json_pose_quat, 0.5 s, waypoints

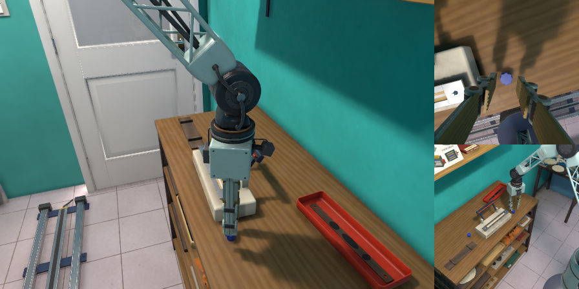R 731 -70 71, 0 0 -100, -44 -90 0, 42. Camera 540 -580 613, 25 82 -52, 95 -31 -2
{"arm": {"position": [0.731, -0.070, 0.071], "rotation": [0.001, -0.975, 0.224, 0.003], "gripper": 0.042}}

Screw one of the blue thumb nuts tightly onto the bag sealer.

{"arm": {"position": [0.731, -0.069, 0.034], "rotation": [-0.001, -0.976, 0.219, 0.001]}}
